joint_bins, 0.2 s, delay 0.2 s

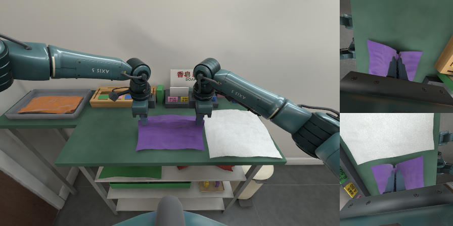R joints 69 22 -66 80 -114 101 141, 530 -109 62, 2 -1 -100, -100 0 -2, 3. L joints 103 18 -120 78 -72 68 143, 531 96 62, 2 1 -100, 100 -1 2, 3. Torso joints 345. Base. Head 0 42. Camera 113 0 480, 74 0 -67, 0 -100 0

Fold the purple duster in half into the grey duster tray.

135 128 130 132 130 135 131 4 135 129 131 130 130 134 129 10 128 128 128 128 128 128
